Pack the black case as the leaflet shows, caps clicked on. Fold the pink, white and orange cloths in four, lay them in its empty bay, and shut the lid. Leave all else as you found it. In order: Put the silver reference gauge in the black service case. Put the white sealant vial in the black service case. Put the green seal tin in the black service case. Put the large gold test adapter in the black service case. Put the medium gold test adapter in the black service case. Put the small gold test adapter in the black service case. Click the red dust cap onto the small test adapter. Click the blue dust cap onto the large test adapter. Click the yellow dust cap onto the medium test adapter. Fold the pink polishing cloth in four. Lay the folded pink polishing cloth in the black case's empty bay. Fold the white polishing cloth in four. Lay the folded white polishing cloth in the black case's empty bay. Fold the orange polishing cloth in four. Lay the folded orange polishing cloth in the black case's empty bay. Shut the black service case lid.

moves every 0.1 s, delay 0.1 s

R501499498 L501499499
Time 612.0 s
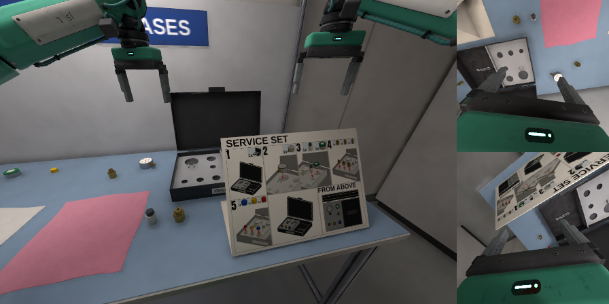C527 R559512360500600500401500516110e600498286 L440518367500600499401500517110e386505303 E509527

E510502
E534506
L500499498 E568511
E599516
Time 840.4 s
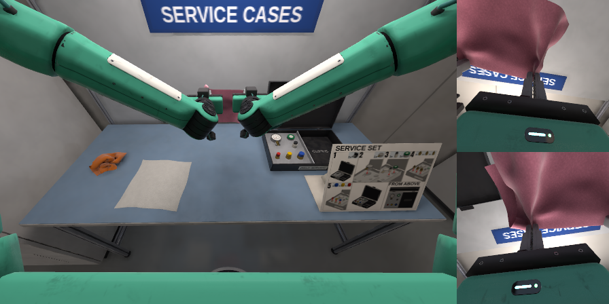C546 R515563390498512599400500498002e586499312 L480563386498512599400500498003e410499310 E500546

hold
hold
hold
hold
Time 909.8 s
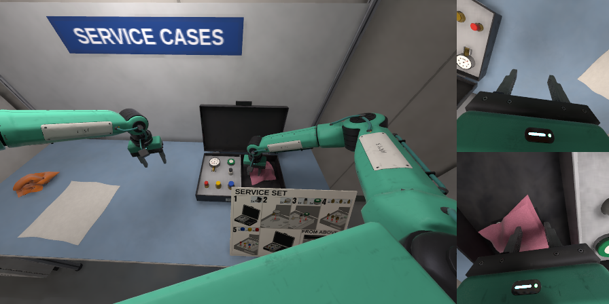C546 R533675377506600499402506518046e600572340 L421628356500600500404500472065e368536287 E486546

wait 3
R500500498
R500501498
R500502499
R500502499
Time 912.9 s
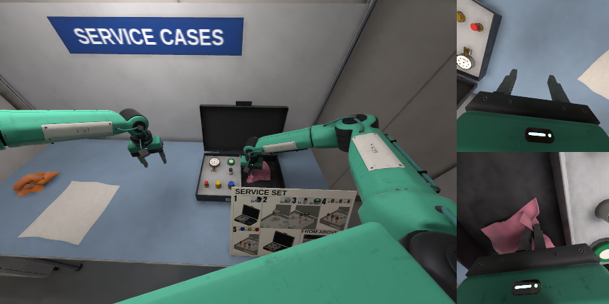C546 R530678378507600499402507519007e596574342 L421628356500600500404500472065e368536287 E486546

R498502499
R498502499
hold
hold
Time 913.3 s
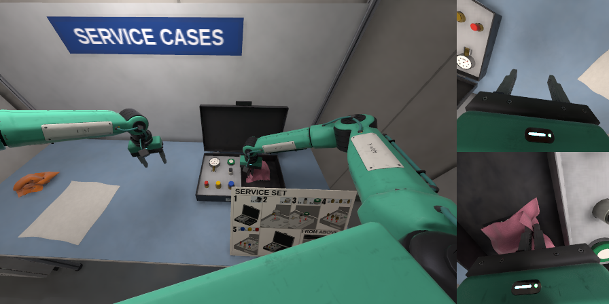C546 R529678378507600499402507519007e595574342 L421628356500600500404500472065e368536287 E486546

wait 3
R500499499500499501500
R500496499500499502500
R501491499501500503500
R501485499501500503495
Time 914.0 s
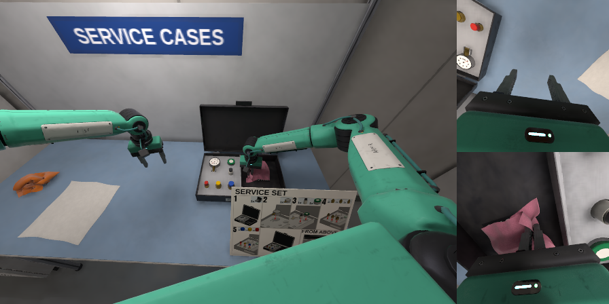C546 R529677378505600499402505518005e598573341 L421628356500600500404500472065e368536287 E486546

R501480498501500503500
R501479497501500504500
R502478498
R504478498
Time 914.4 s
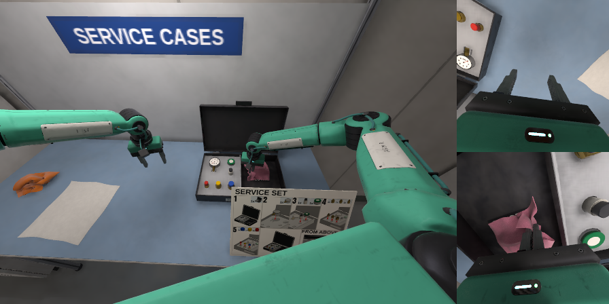C546 R529670377500600500402500518003e602570339 L421628356500600500404500472065e368536287 E486546

R503479497
R503478497
R504478496
R505479496
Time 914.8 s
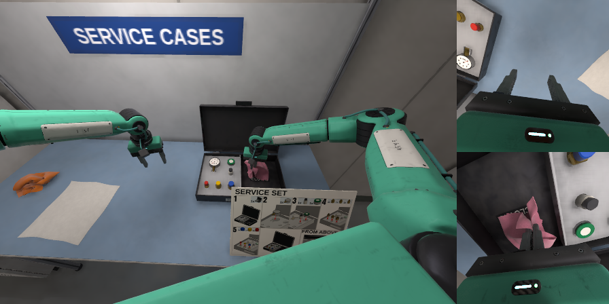C546 R531659377500600501402499518003e607564337 L421628356500600500404500472065e368536287 E486546

R504479496
R503479496
R503480497
R503483497
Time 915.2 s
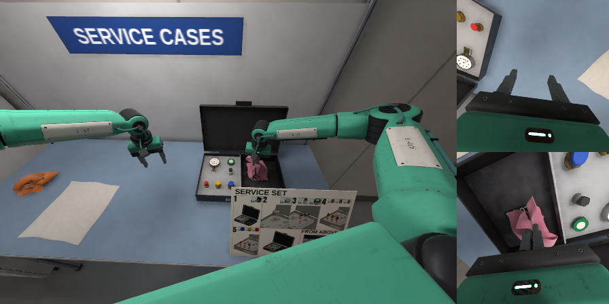C546 R533650376500600501402500518003e611560335 L421628356500600500404500472065e368536287 E486546

R502488498e501492500
R502493498
R500496498
hold
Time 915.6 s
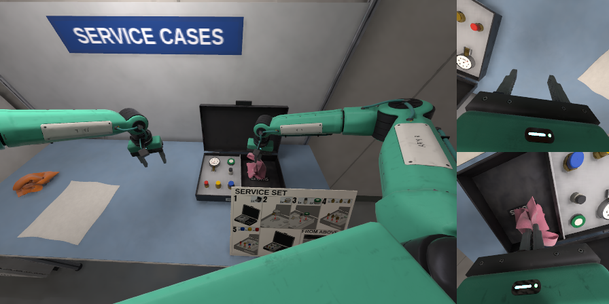C546 R533646375500600501402500518003e612558335 L421628356500600500404500472065e368536287 E486546

R500499499
hold
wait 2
R500495498
R500490497500499500500
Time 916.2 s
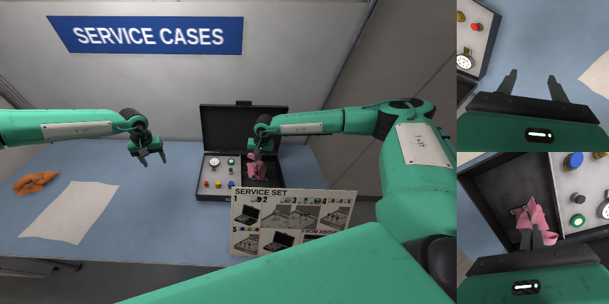C546 R533645375500600500402500518003e612557335 L421628356500600500404500472065e368536287 E486546

R500483497
R499476496500499500500
R499468495500498500500
R499465494499498500500
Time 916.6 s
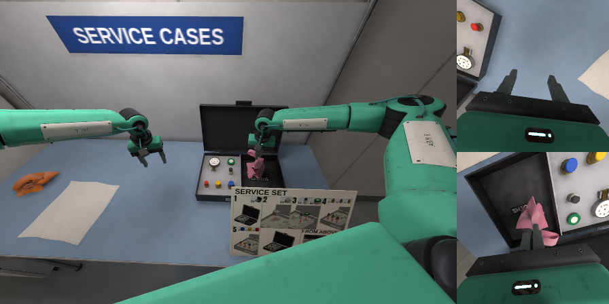C546 R533635374499600500401499516003e614554333 L421628356500600500404500472065e368536287 E486546

R499464495499498500500
R498464494500498500500
R496465494500498500500e499484499
R494465494500497500500
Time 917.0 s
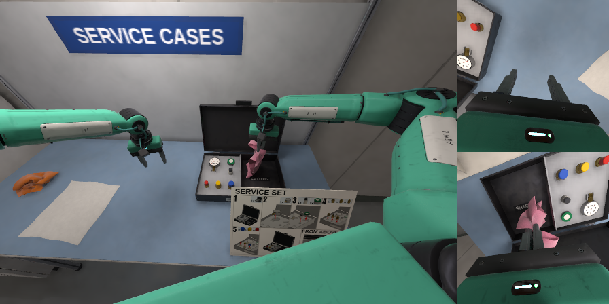C546 R533620372499600500401499513003e616547331 L421628356500600500404500472065e368536287 E486546

R492465493500496499500
R490465492500496499500
R489465493500497500500
R489466493500497500500
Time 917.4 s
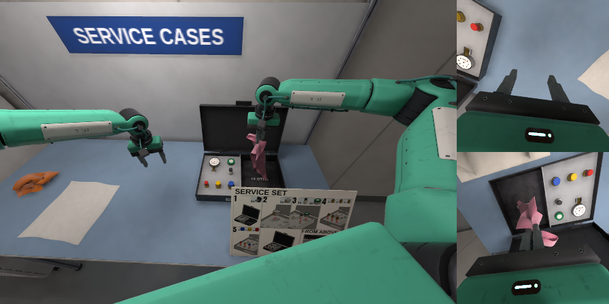C546 R529604369500600500400500507003e614541331 L421628356500600500404500472065e368536287 E486546

R490470493499496500500
R491474494e491487503
R493482496500498500500
R496489497
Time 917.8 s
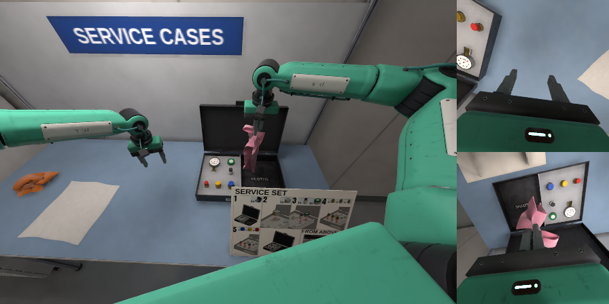C546 R525594367500600500400500503003e612536332 L421628356500600500404500472065e368536287 E486546

R499495498
hold
hold
hold
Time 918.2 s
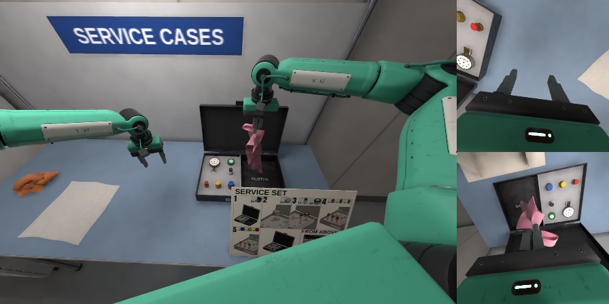C546 R525593367500600500400500503003e611536332 L421628356500600500404500472065e368536287 E486546

R499499498
hold
hold
hold
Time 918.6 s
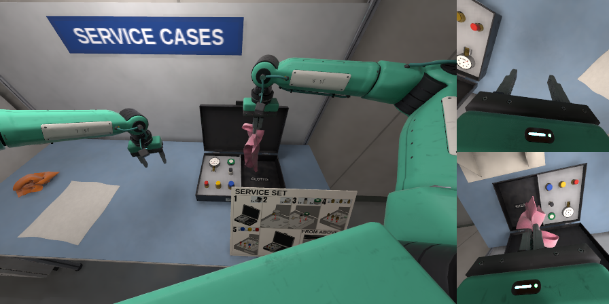C546 R524593367500600500400500503003e611536332 L421628356500600500404500472065e368536287 E486546

hold
hold
hold
hold
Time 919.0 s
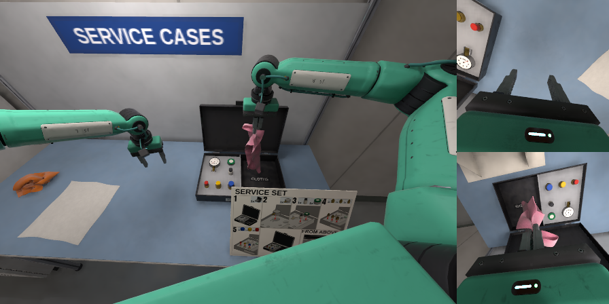C546 R524593367500600500400500503003e611536332 L421628356500600500404500472065e368536287 E486546

hold
hold
B500504499
B500512496
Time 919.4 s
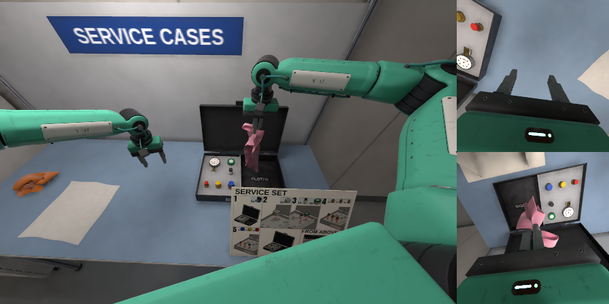C546 R524593367500600500400500503003e611536332 L421628356500600500404500472065e368536287 E486546

B500521493
B499529491
B499536488
B500544486
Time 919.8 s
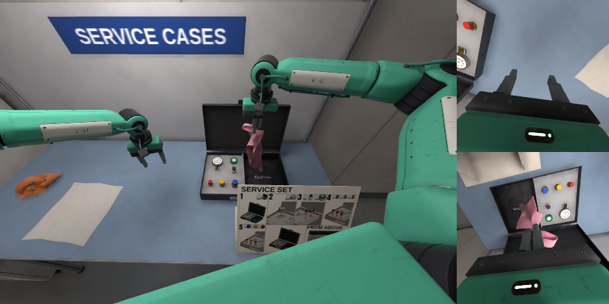C546 R524593367500600500400500503003e610536332 L420628356500600500404500472065e367536286 E486546

B500550484
B500555481
B500560480
B500564479
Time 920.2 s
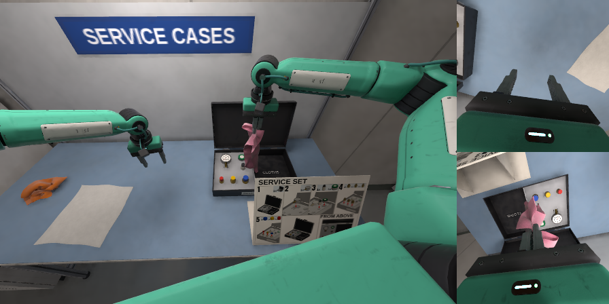C546 R524593367500600500400500503003e613536334 L420628356500600500404500472065e370536286 E486546

B500567478
B500569478
B500569478
B500569477
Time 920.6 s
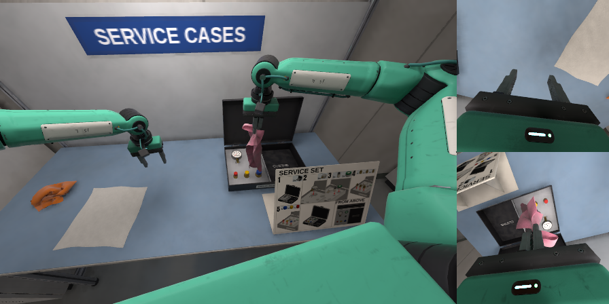C546 R524593367500600500400500503003e611536332 L421628356500600500404500472065e368536287 E486546

B500567478
B499565479
R501499499 B499561480
B500557481
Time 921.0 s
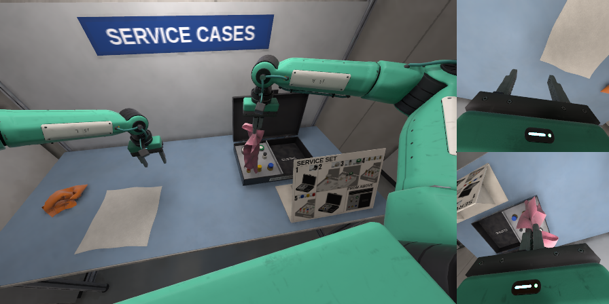C546 R525593367500600500400500503003e614536334 L421628356500600500404500472065e371536287 E486546

B500551483
B500545485
B500537488
B500530491
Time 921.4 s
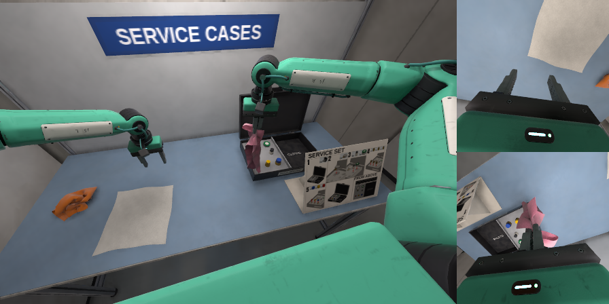C546 R525593367500600500400500503003e614536333 L421628356500600500404500472065e371536287 E486546

B499522493
B499514495
hold
hold
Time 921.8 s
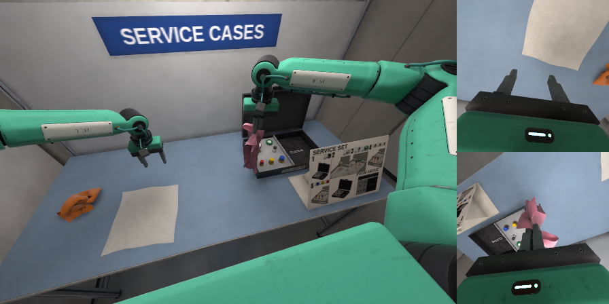C546 R525593367500600500400500503003e612536332 L421628356500600500404500472065e369536287 E486546

hold
hold
hold
hold
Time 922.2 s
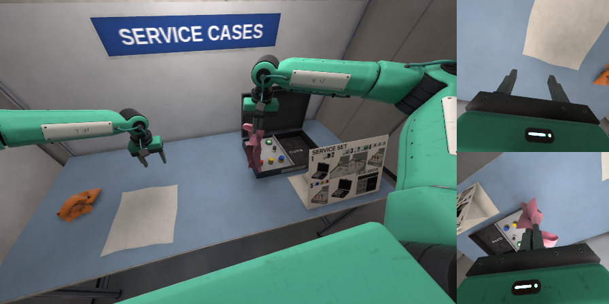C546 R524593367500600500400500503003e611536332 L421628356500600500404500472065e368536287 E486546

hold
hold
hold
hold
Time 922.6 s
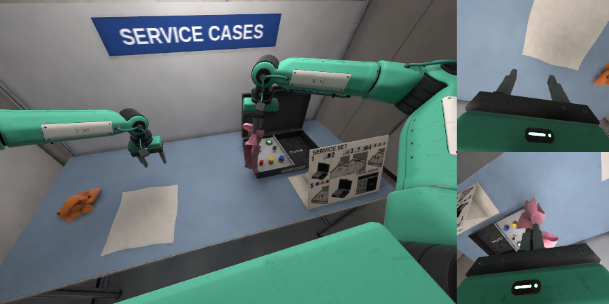C546 R525593367500600500400500503003e611536332 L421628356500600500404500472065e368536287 E486546

hold
hold
hold
hold
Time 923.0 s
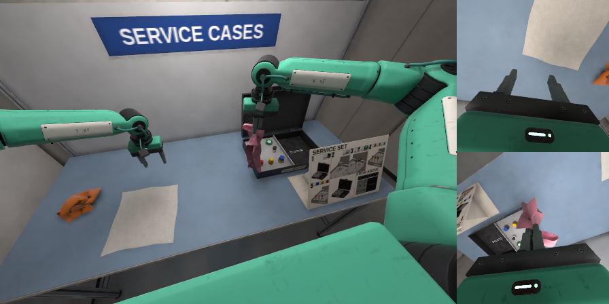C546 R525593367500600500400500503003e611536332 L421628356500600500404500472065e368536287 E486546

hold
hold
hold
R502501497500499500500
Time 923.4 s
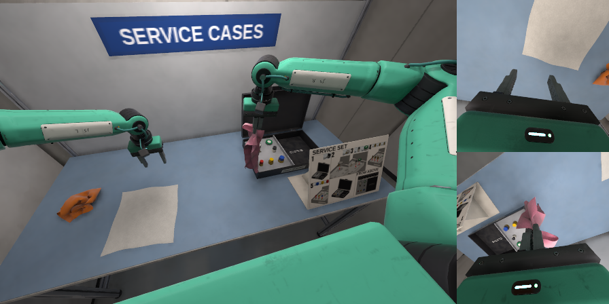C546 R524593367500600500400500503003e611536332 L421628356500600500404500472065e368536287 E486546

R506504495500498500500 L498499498
R511507491500497500500 L497499497
R516511487500495500500 L496499496
R520514484500493500500 L495499496
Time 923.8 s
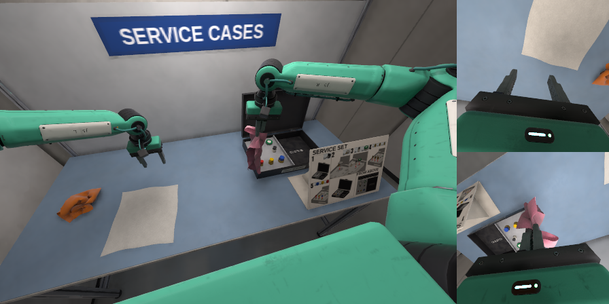C546 R528595364500600500400500499003e614537331 L420628355500600500404500472065e368536286 E486546

R522516482500492500500 L494499496
R523517482500492499500 L494499496
R521518483500492499500 L493499496
R512521483500493500500 L493499496
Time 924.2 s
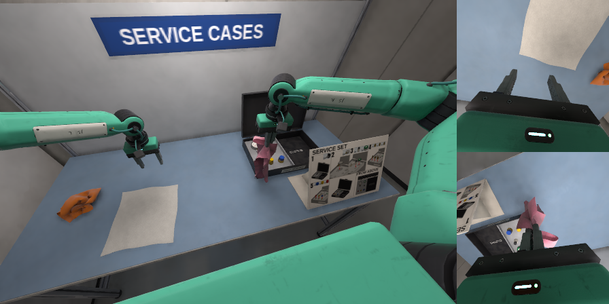C546 R539604357500600500401500485003e625544323 L417628354500600500404500472065e365536284 E486546

R502524484500493500500 L494500496
R490523488500494500500e492505508 L494500496
R479521491500495500500e482501516 L493500495
R473519492 L492499495
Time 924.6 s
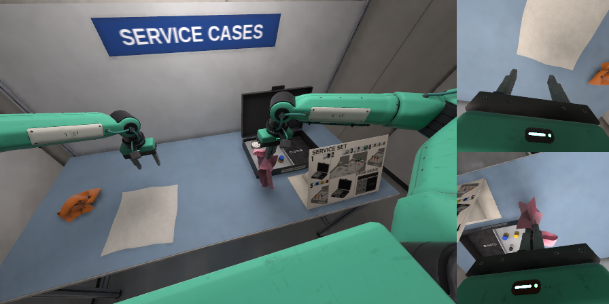C546 R535615352500600500403500476003e623546325 L414628353500600500404500472065e363537282 E486546

R472517492 L493499496
R472516492 L494499496
R472515491 L494499496
R472515491 L494499496
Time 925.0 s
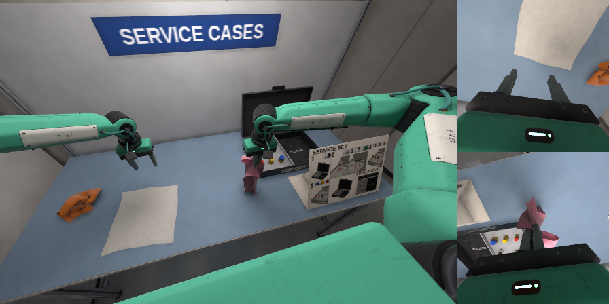C546 R525621349500600500403500476003e616548331 L412628351500600500404500472065e362537281 E486546

R472516492 L494499495
R472517493 L494499495
R473517492e472506515 L494499496
R474518492 L494499496e499498498
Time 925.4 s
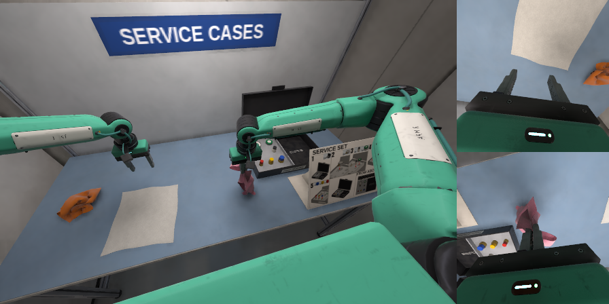C546 R512629345500600499403500476003e604551339 L409628350500600500404500472065e360537278 E486546

R475519493 L494499496e499499499
R476520493 L495498496
R476521493 L495499496
R476521493 L494499496
